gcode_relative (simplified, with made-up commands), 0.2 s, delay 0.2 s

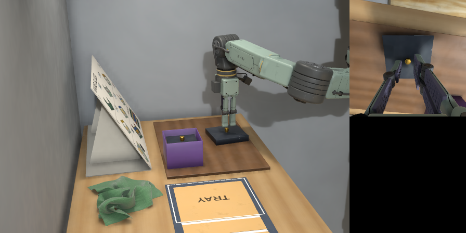R 651 -72 72, 0 0 -100, -24 97 0, 25. Base. Camera 835 1383 620, -1 -94 -34, -100 2 -4

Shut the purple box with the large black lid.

G91 G1 X0.2 Y-0.3 Z-6.1 A0.0 B0.0 C0.0 S6.7
